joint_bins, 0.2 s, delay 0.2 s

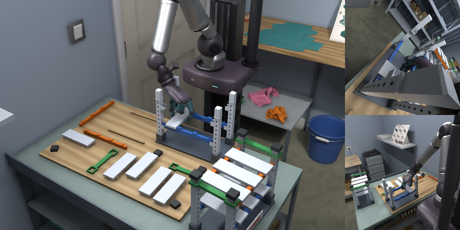R joints 39 27 36 122 38 41 -132, 410 72 124, 16 2 -99, -5 100 1, 55, tips 15 12 124, 24 82 125, 6 82 125, -10 40 63, -22 39 58. Torso joints 733. Base. Camera 1461 785 969, -68 -49 -55, -57 82 -2

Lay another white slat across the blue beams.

104 137 124 107 116 123 157 159 128 128 128 128 128 128 128 128 128 128 128 129 128 128 129 128 128 128 128
